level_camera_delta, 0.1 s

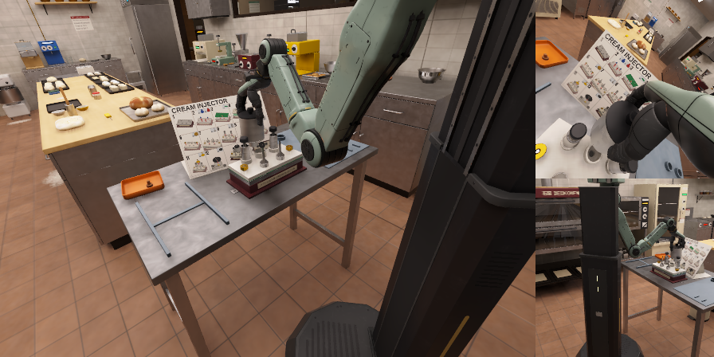R -82 307 933, 0 100 1, -63 -1 77, 85, tips 20 5 149, 30 109 150, 8 109 150, -13 51 67. Base. Camera 535, -3 53 85, 100 6 0

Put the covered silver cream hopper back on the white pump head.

R516500482499500500485t501520500i499489500m500490499r500500500 B500500500
